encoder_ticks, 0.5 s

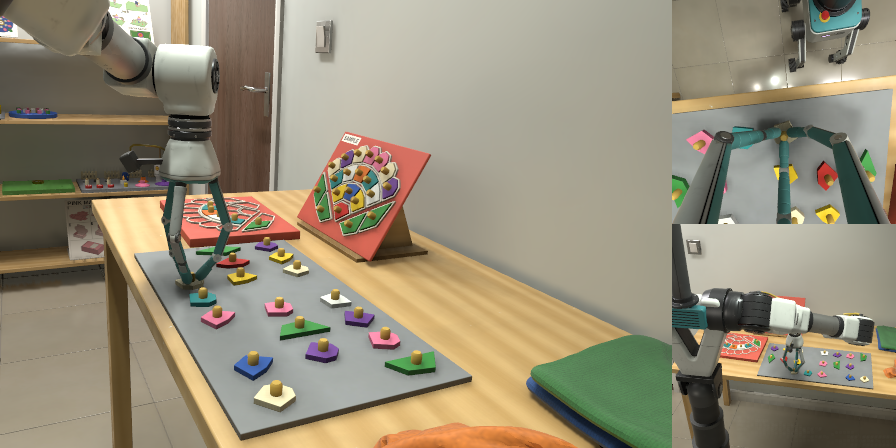R joints 50 62 -82 119 59 -76 9, 437 -282 807, 0 0 -100, 62 78 0, 11, tips 0 -12 199, 10 6 200, -10 6 200. Torso joints 448. Base. Camera 193 -1096 1125, 50 82 -26, 86 -50 6
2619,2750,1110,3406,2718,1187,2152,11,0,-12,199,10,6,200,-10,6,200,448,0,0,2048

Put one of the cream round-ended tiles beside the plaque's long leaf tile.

2633,2762,1121,3427,2736,1168,2154,0,0,-1,195,-4,-2,194,4,-3,194,448,0,0,2048
